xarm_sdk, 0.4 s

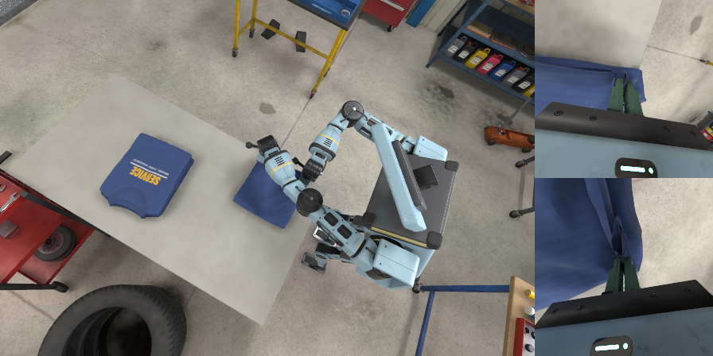R 429 -44 850, -1 -22 -98, -1 -98 22, 5. L 653 -43 848, 1 -23 -97, 1 -97 23, 5. Base. Camera 522 578 2043, 5 -40 -91, -87 -46 15
right.set_servo_cartesian([429.3, -44.2, 849.8, 167.3, 0.4, -0.5])
right.set_gripper_position(38)
left.set_servo_cartesian([653.1, -43.3, 848.1, 166.9, -0.4, 0.6])
left.set_gripper_position(37)
base.move(0.0, 0.0, 0.0)

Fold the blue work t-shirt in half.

right.set_servo_cartesian([429.3, -44.2, 847.8, 167.3, 0.4, -0.5])
right.set_gripper_position(48)
left.set_servo_cartesian([653.3, -43.5, 847.6, 166.9, -0.4, 0.6])
left.set_gripper_position(49)
base.move(0.0, -0.1, 0.0)
